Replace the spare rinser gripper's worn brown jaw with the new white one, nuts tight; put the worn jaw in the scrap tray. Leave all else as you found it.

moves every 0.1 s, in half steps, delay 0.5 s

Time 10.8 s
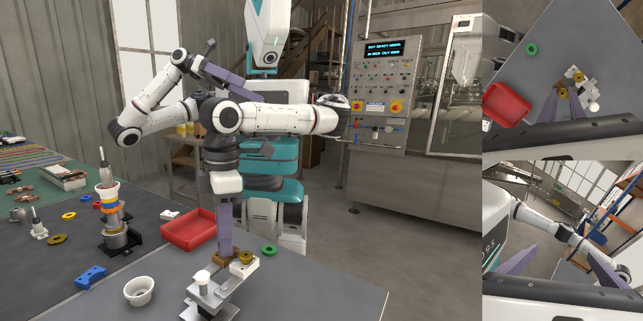C516 R507504431579536451462466414128e403535459 L490580361500600500544500410025e552519404

L500500500500384500500
L500500500500384500500
L500500500500384500500
L499500502500384500500
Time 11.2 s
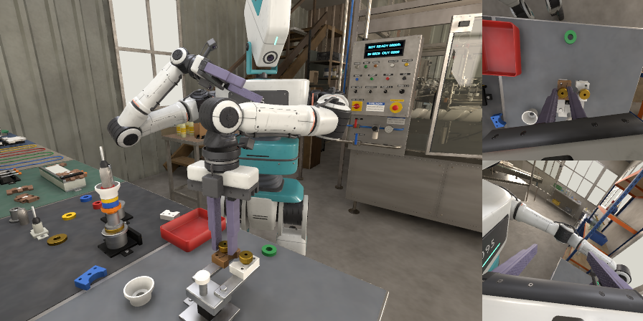C516 R507505431579536451462466414128e403535459 L490580361500600500597500477025e552520404

L499500502500384500500
L499500502500384500510
L500500500500384500507
L500500500500392500500e500512503
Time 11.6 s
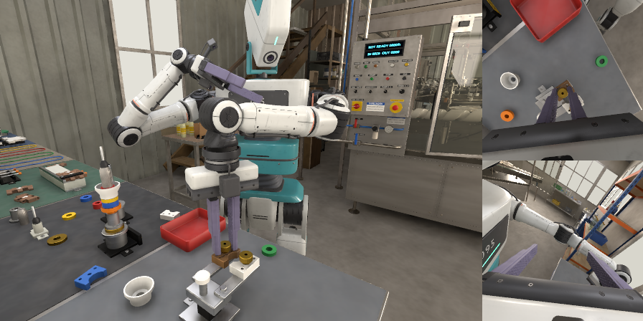C516 R507505431579536451462466414128e403535459 L490580361500600500579500561025e551521404

L500500500500432500500
L500500500500484500500
L500498500500546500500
L500500500500594500500
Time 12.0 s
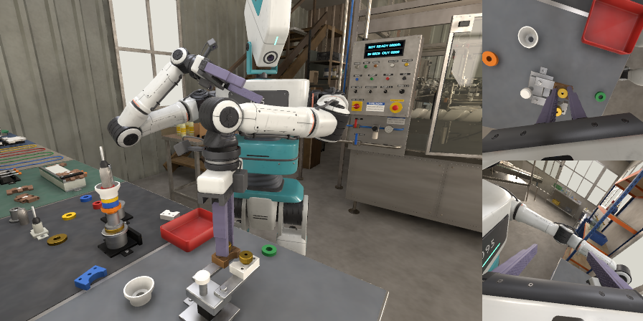C516 R507505431579536451462466414128e403535459 L490580361500600500503500600025e551521404

L500500500500614500500
L501500498500616500500
L500500500500616500500
L500500500500616500500
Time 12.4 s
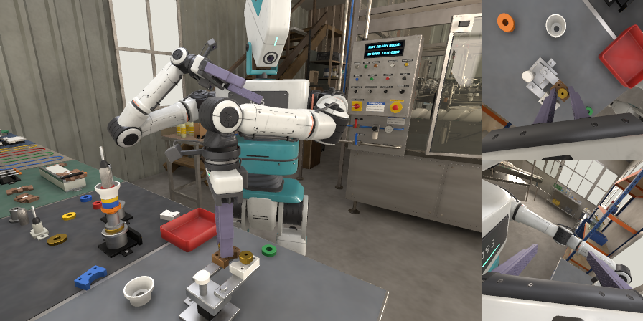C516 R507505431579536451462466414128e403535459 L490580362500600500489500599032e551522404

L500500500500616500500
L500500500500616500500
L500500500500616500500
L500500500500616500500
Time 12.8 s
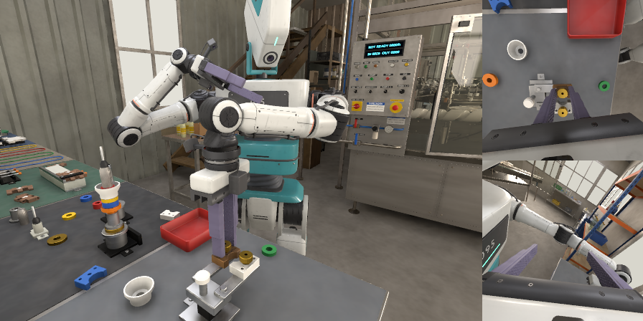C516 R507505431579536451462466414128e403535459 L490580361500600500569500572032e551521404

L500500500500616500500
L500500500500616500500
L498500499502616501500
L498500499502616501500
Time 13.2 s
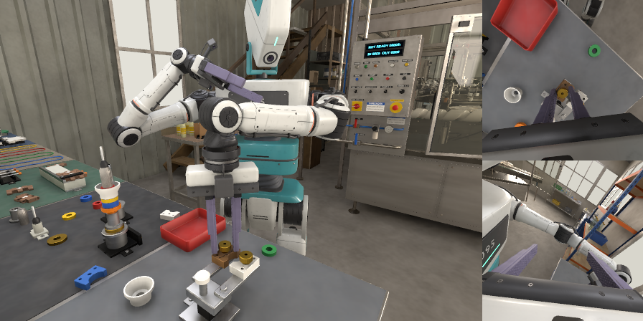C516 R507505431579536451462466414128e403535459 L490580362500600500600500503032e551520404

L500500500500616500500
L500498500500618500500
L500498500500616500500
L500500500500616500500
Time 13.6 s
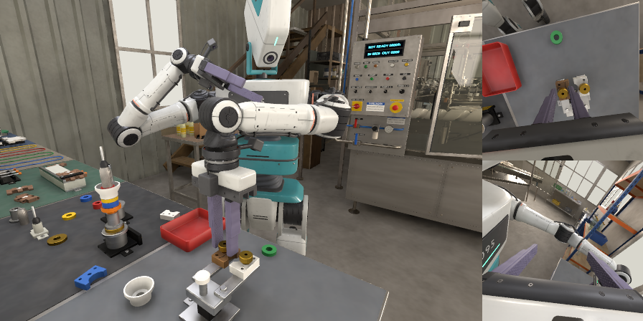C516 R507505431579536451462466414128e403535459 L490580361500600500557500418032e552519404

L502502501500616500500
L500500500500616500500
L500500500500616500500
L500500500500616500468
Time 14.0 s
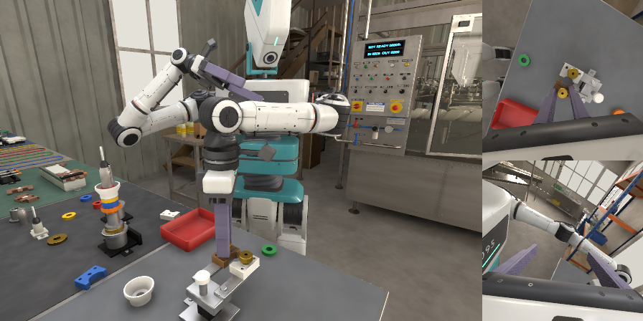C516 R507505431579536451462466414128e403535459 L490579361500600500472500404032e552518404

L501500498500616500500
L500500500500608500500
L500500500500568500500
L500500500500516500500
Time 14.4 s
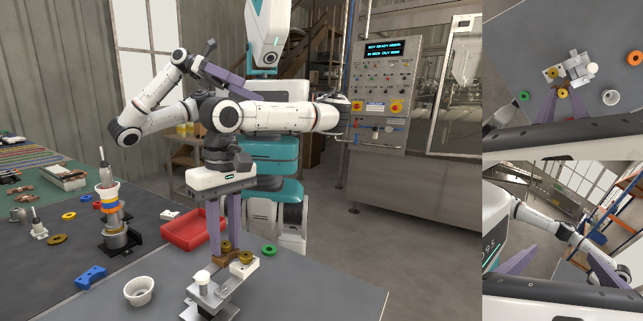C516 R507505431579536451462466414128e403535459 L490580362500600500408500461032e552517404

L500500500500454500500
L500500500500406500500e497510503
L500500500500386500500
L500500500500384500500
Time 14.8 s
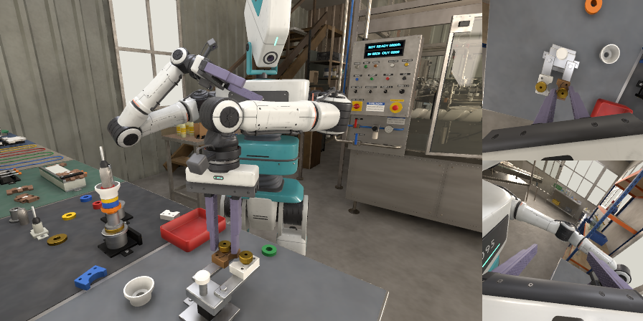C516 R507505431579536451462466414128e403535459 L490580362500600500405500532025e552517404

L500500500500384500500
L500500500500384500500
L500500500500384500500
L500500500500384500500
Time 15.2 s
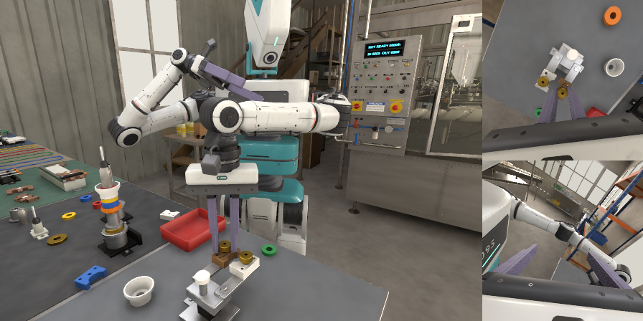C516 R507505431579536451462466414128e403535459 L490580362500600500403500476025e552518404

L500498500500384500500
L500498500500384500500
L500498500500382500500
L500498500500382500500
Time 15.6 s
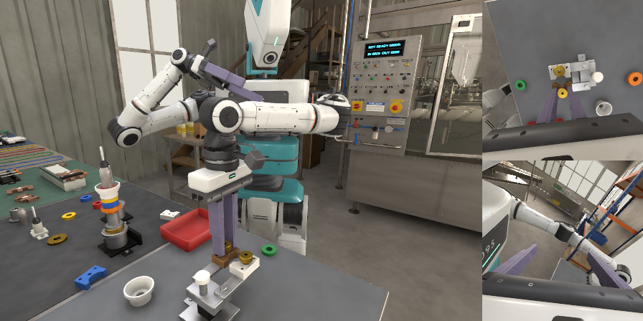C516 R507505431579536451462466414128e403535459 L490580361500600500457500410025e552519404

L500498500500384500500
L500498500500384500500
L500498500500384500500
L500498500500384500500
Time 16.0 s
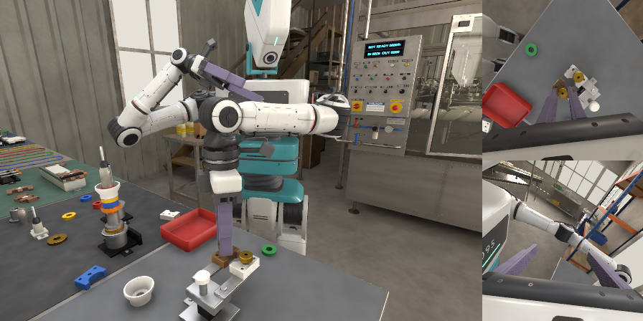C516 R507505431579536451462466414128e403535459 L490580361500600500533500406025e552519404

L500498500500384500500
L500498500500384500500e499508502
L500498500500384500500
L500498500500384500500
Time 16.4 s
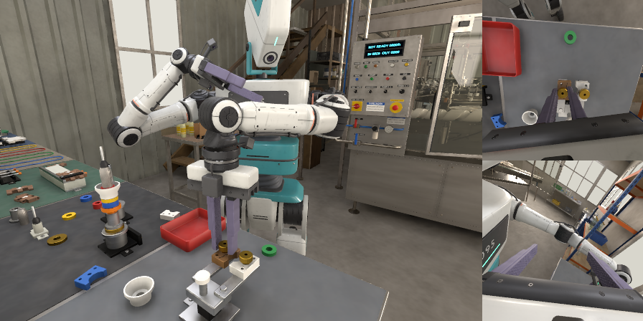C516 R507505431579536451462466414128e403535459 L490579361500600500597500477025e551519404

L500498500500384500500
L500498500500382500510
L500498500500382500507
L500498500500392500500
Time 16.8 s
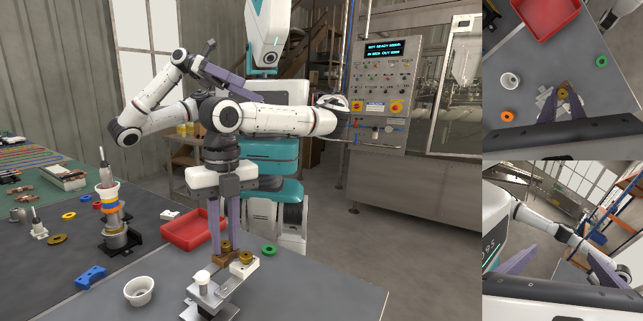C516 R507504431579536451462466414128e403535459 L490579361500600500580500561025e551521404

L500498500500434500500
L500498500500476500500
hold
hold
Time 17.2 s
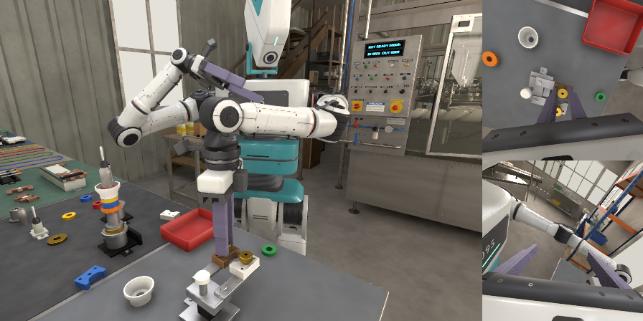C516 R507505431579536451462466414128e403535459 L490579361500600500503500600025e551522404

hold
hold
hold
L500502500500550500500
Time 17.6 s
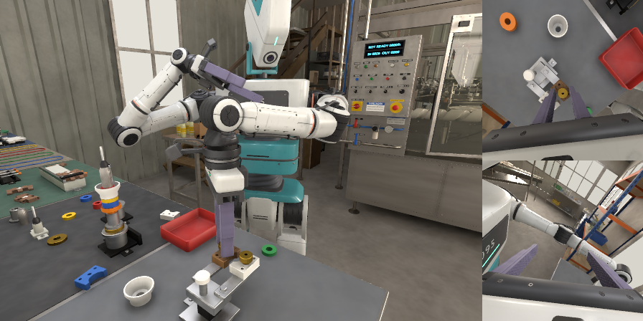C516 R507504431579536451462466414128e403535459 L490579361500600500473500596035e551522404

L500502500500600500500
L500500500500614500500
L500498500500616500500
L500498500500616500500
L500498500499616502500
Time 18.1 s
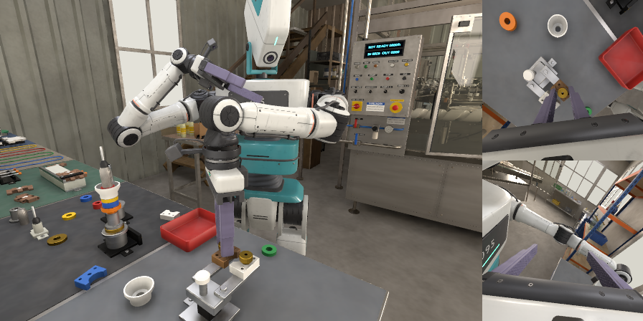C516 R507505431579536451462466414128e403535459 L490579362500600500488500599032e551522404

L500500500499616502500
L500500500500616500500
L500500500500616500500
L500500500500616500500
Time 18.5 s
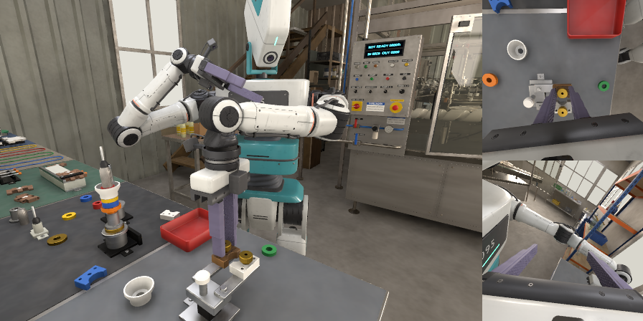C516 R507505431579536451462466414128e403535459 L490579362500600500569499573032e551520404

L500500500500616500500
L498500499500616500500e500504503
L498500499500616500500
L500500500500616500500
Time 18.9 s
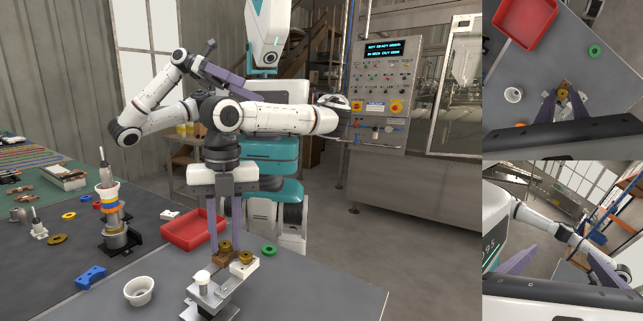C516 R507505431579536451462466414128e403535459 L490579362500600500600500493032e552519404

L500500500500616500500
L500500500500616500500
L500500500500616500500
L500500500500616500500
